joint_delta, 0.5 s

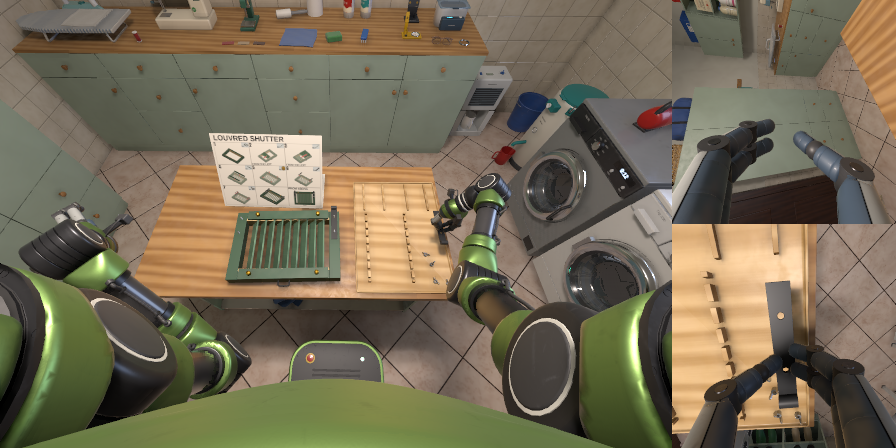R joints 25 26 63 37 -106 68, 569 -381 97, 0 0 -100, 3 -100 0, 7, tips 0 -11 146, 12 14 147, -12 14 147. L joints 51 0 141 0 -105 -4, 391 589 423, 64 72 -26, -20 -17 -96, 20, tips 0 19 146, 12 -18 147, -12 -18 147. Torso joints 762. Base. Camera 100 1 931, 49 1 -87, 2 -100 0

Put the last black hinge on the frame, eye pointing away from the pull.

R496498506499500505493t500513494i500489496m500490496 L505503492504503497499t500500500i500500500m500500500 B505537500
